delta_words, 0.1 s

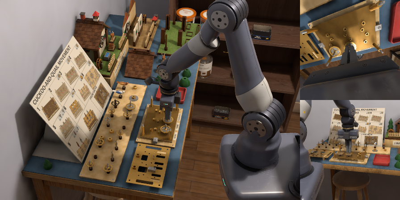R 75 1095 1176, 1 100 0, 21 0 98, 5. Camera 1160, 0 65 76, 100 0 0

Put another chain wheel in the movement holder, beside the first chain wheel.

R down 1 tipaway 0 close 5
